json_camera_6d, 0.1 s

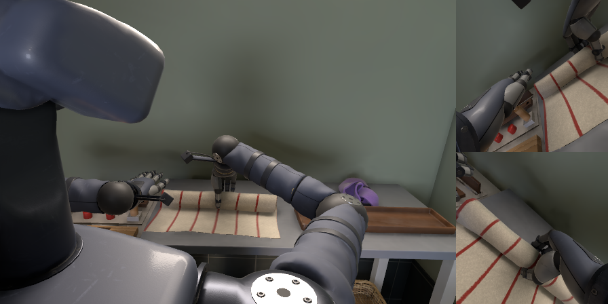R -29 145 889, -2 95 32, -6 -32 94, 36, tips 17 19 125, 21 71 126, 4 69 125, -12 67 122, -27 65 110. L -219 154 826, 0 68 73, -4 73 -68, 30, tips 55 -104 75, 27 -144 97, 4 -153 102, -17 -145 97, -39 -121 88. Base. Camera 1320, 2 -94 -33
{"right": {"position": [-0.029, 0.145, 0.889], "rotation": [-0.998, 0.002, -0.064, -0.062, -0.323, 0.944], "gripper": 0.036, "thumb": [0.017, 0.019, 0.125], "index": [0.021, 0.071, 0.126], "middle": [0.004, 0.069, 0.125], "ring": [-0.012, 0.067, 0.122], "little": [-0.027, 0.065, 0.110]}, "left": {"position": [-0.219, 0.154, 0.826], "rotation": [0.999, 0.032, -0.025, -0.040, 0.732, -0.680], "gripper": 0.030, "thumb": [0.055, -0.104, 0.075], "index": [0.027, -0.144, 0.097], "middle": [0.004, -0.153, 0.102], "ring": [-0.017, -0.145, 0.097], "little": [-0.039, -0.121, 0.088]}, "base": [0.000, 0.000, 0.000]}

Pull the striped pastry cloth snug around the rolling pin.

{"right": {"position": [-0.030, 0.146, 0.901], "rotation": [-0.998, 0.001, -0.062, -0.059, -0.327, 0.943], "gripper": 0.022, "thumb": [0.017, 0.042, 0.120], "index": [0.021, 0.057, 0.123], "middle": [0.004, 0.063, 0.124], "ring": [-0.012, 0.063, 0.121], "little": [-0.027, 0.066, 0.110]}, "left": {"position": [-0.219, 0.154, 0.826], "rotation": [0.999, 0.031, -0.025, -0.040, 0.732, -0.680], "gripper": 0.029, "thumb": [0.055, -0.104, 0.074], "index": [0.027, -0.144, 0.097], "middle": [0.004, -0.153, 0.102], "ring": [-0.017, -0.145, 0.097], "little": [-0.039, -0.123, 0.085]}, "base": [0.000, 0.000, 0.000]}
